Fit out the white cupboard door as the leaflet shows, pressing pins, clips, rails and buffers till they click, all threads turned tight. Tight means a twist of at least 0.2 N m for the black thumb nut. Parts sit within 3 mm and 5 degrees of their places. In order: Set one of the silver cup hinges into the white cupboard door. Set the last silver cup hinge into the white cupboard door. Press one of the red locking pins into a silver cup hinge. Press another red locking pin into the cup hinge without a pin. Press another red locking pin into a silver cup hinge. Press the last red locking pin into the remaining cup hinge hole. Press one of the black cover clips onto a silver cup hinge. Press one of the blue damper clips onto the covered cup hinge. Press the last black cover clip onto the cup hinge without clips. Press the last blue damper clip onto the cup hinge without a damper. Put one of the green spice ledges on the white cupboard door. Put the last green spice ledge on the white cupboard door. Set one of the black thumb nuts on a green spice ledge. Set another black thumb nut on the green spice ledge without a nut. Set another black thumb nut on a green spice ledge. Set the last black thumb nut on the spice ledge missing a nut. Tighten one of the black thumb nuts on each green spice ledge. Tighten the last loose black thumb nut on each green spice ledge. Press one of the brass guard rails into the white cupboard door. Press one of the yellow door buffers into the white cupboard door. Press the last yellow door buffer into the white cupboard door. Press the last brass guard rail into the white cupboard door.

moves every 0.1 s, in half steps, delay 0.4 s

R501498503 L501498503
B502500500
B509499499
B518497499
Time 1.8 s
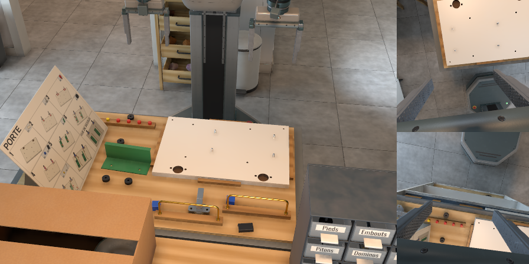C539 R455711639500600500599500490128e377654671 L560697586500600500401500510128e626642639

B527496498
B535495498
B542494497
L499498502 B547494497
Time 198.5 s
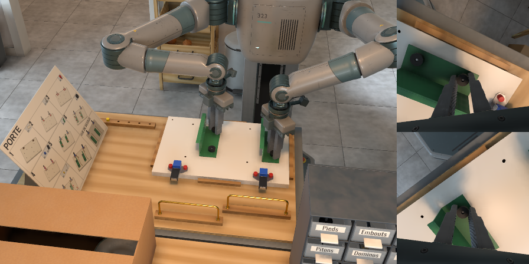C539 R515768582500600500545500411025e433696603 L563768550500600500523500403024e641666552

R502498501498650499500e499508502 L504498501503650499500e506520496
R502498501498650499500 L504498501501650498500
R502498501498650499500 L504498501501650498500
R502496501498650499500 L504498501501650498500e503516497
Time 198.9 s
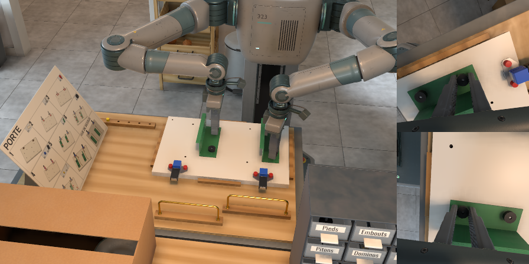C539 R515768582500600500464500407025e433698603 L563768550500600500443500418024e643669551

R502496501498650499500 L504498501501650498500
R502496501500648500500e503504499 L504498501501650498500
R502496501499648502500 L504498501500648500500e501512498
R502496501499650502500 L504498501500648500500
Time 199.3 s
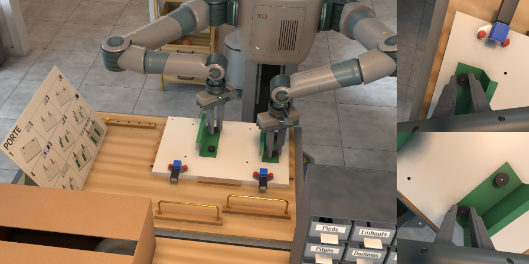C539 R515768582500600500406500466025e433700604 L563768550500600500401500489024e644672550

R502496501499650502500 L504498501500648500500
R502496501500620500500 L504498501500620500500
R502496501500574500500 L504498501500574500500
L504498501500534500500
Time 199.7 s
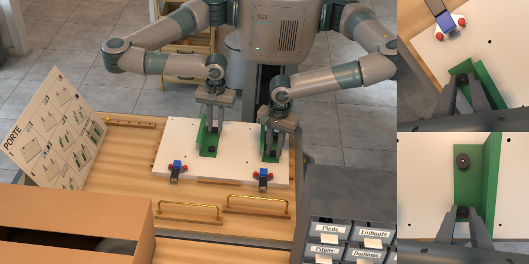C539 R515768582500600500412500548025e433701604 L563768550500600500426500567024e644674550

hold
hold
hold
R502496501499454502510 L504496501500452500510e497490501
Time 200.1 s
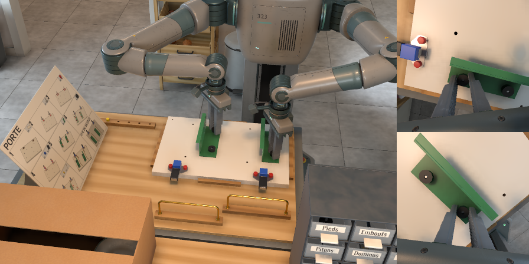C539 R515768582500600500457500590025e433702604 L563768550500600500479500598024e645676550

R502496501499406502505 L504496501500404500506
R502496501499368502500e499486497 L502496501500366500500
R503498503500356500500 L501498503500354500500
R501498503500352500500 L499500502500352500500
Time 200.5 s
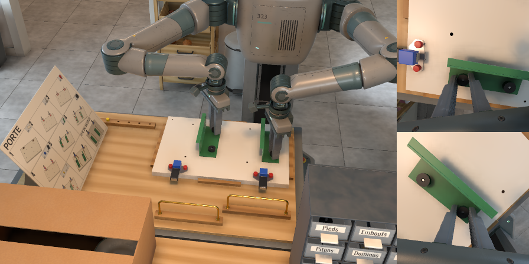C539 R515768582500600500458500591025e433702604 L563768550500600500481500598024e645676550

R501500503500350500500 L501500503500352500500e493486502
R501498503500350500500 L501498503500352500500
R502498501500350500500e501486498 L501498503498350499500
R502498501500352500500 L501498503498350499500
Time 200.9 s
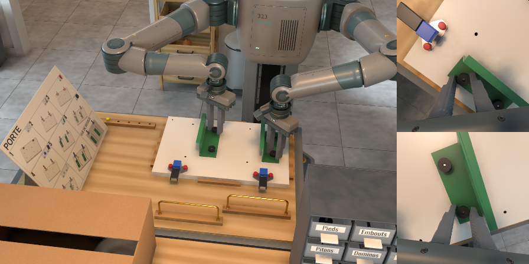C539 R515767582500600500409500542030e433700603 L564768550500600500421500562030e644674550

R502498501500352500500 L501498503498350499500
R501498503499352502500 L502498501500352500500e493486502
R501498503499350502500 L502498501499352502500
R503498503500350500500 L502498501499352502500
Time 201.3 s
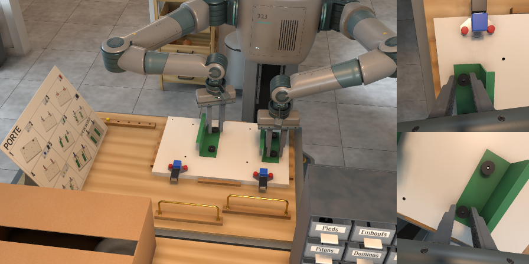C539 R515768582500600500409500460030e433699603 L563768550501600500402501482030e643671551

R504498501500350500500e501490498 L503498503497350501500e492484504
R502498501500350500500 L501498503500350500500
R502498501500352500500 L501498503500350500500
R501498503500352500500e501490498 L502498501500350500500e488480504
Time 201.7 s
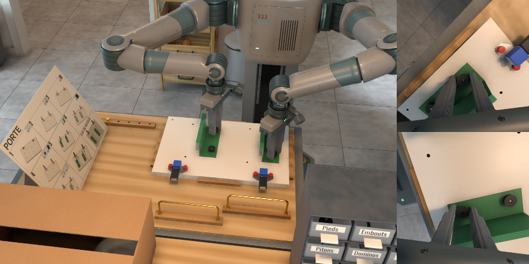C539 R515768582500600500470500405030e433698603 L563768550501600500448500415030e642668551

R501498503499352502500 L502498501498352499500
R501498503499350502500 L502498501498352499500
R501498503499350502500 L501498503498352499500
R502498501500350500500e501492496 L501498503497350501500e487476506
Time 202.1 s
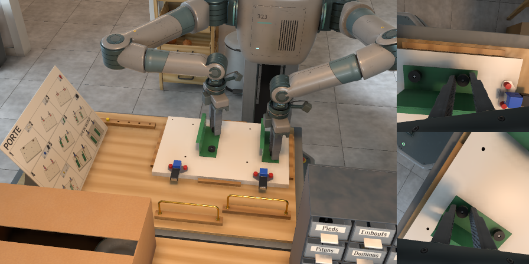C539 R515768582500600500551500414030e433696603 L563768550500600500530500405030e641665552

R502498501500350500500 L501498503500350500500
R502498501500352500500 L502498501500350500500e482470508
R501498503499352502500 L502498501500350500500
R502498501499354502500e504488495 L501498503498354499500
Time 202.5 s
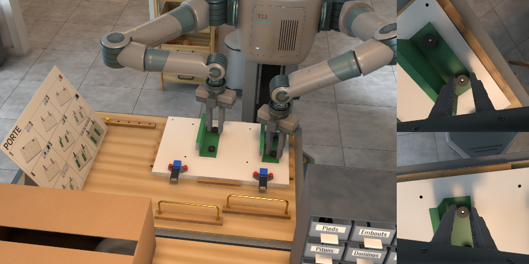C539 R515768582500600500598500482030e433695603 L563768550501600500591500459030e639661553

R502498501499388502500 L501498503498390499500
R502498501500438500470 L503498503498438499470
R501496503500512500500 L504496501500512500500
R502498501500576500500 L504498501500576500500
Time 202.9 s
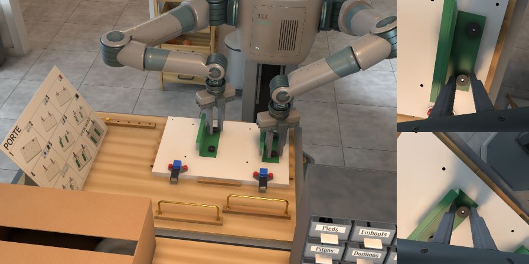C539 R515768582500600500579500561030e433694603 L563768550500600500591500541030e636656555

R502498501500622500500 L504498501500622500500e517528487
R502498501500642500500 L504498501500642500500
R502496501500648500500 L504498501502648501500
R502496501500648500500e500508500 L504498501502650501500e516532491
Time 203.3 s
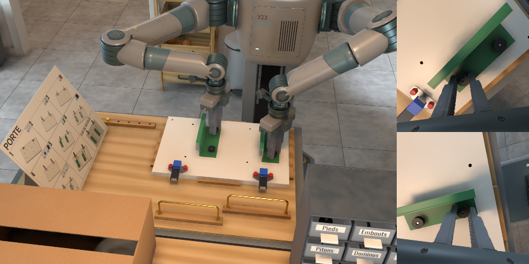C539 R515768582500600500558500582024e433693603 L563768550501600500575500566025e635655555

R502496501500650500500 L504498501502650501500
R502496501500650500500 L504498501500650500500
R502496501500650500500e500506500 L504496501500648500500
R502496501498650499500 L504496501502648501500
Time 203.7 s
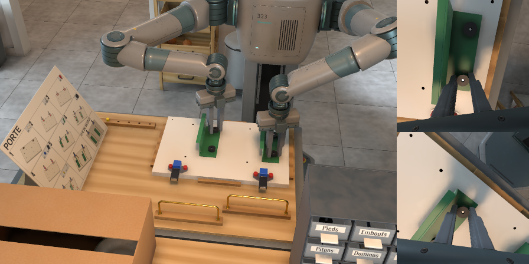C539 R515768582500600500599500517024e433695603 L563768550500600500600500493025e638660553

R502496501498650499500 L504496501502648501500e508524495
R502496501498650499500 L504496501502650501500
R502496501498650499500 L504496501503650499500
R504496501498650499500e500506500 L504496501501650498500
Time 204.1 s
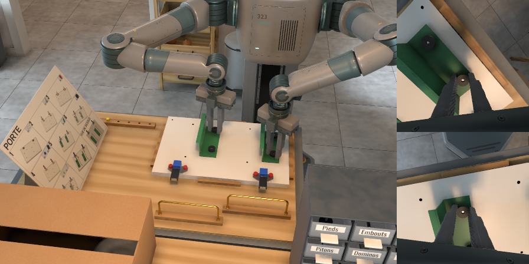C539 R515768582500600500578500437024e433696603 L563768550500600500561499421025e641665552

R504496501498648499500 L504496501501650498500e504522495
R504496501498648499500 L504496501501650498500
R502496501498648499500 L504496501501648498500
R502496501498650499500 L504496501501648498500e501518496
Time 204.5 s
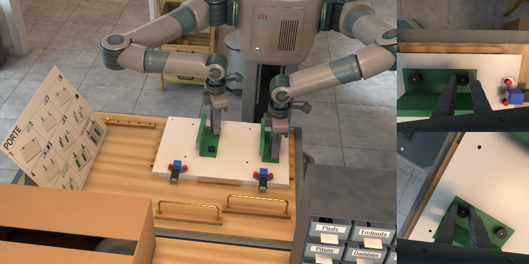C539 R515768582500600500504500400024e433698603 L563768550500600500481500402025e642668551

R502496501498650499500 L504496501501650498500
R502496501500650500500e500508500 L504496501501650498500e499512497
R502496501500650500500 L504496501501650498500
R502496501500650500500 L504496501501648498500
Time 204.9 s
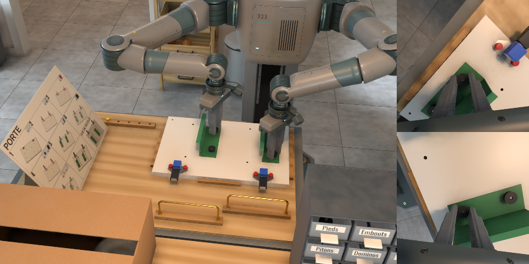C539 R515768582500600500428500430024e433699603 L563768550500600499414500449025e644671551

R502496501500650500500e503508499 L504496501501648498500e499512497
R502496501500650500500 L504496501501650498500
R502496501500648500500 L503496503501650498500
R502496501500620500500 L503496503500620500500
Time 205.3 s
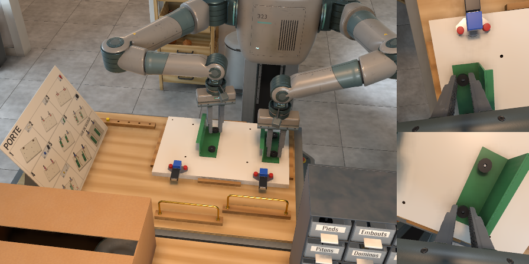C539 R515768582500600500400500508024e433700604 L563768550500600500405500531025e644674550

R502496501500574500500 L503496503500574500500
hold
hold
hold
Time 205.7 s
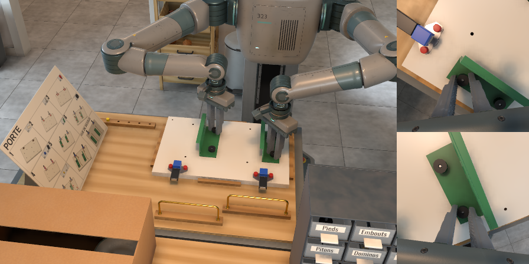C539 R515768582500600500440500580023e433702604 L563768550500600500460500592025e645676550

hold
R502496501499452502510e501488496 L503496503498454499510e493490502
R502496501499406502507 L504496501498406499505
R502496501499368502500 L502496501498368499500
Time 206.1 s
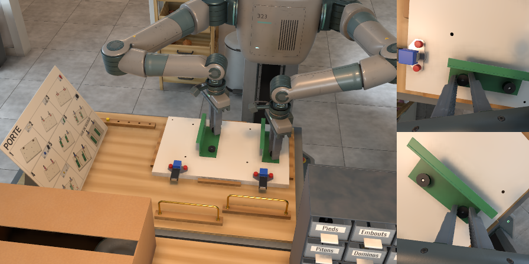C539 R515768582500600500459500591023e433703604 L563768550500600500481500598025e645676550

R501498503500354500500 L502498501500354500500e491490501
R501498503500352500500 L499498502500352500500
R501498503500350500500e497490501 L501498503500350500500
R501498503500350500500 L501498503500350500500
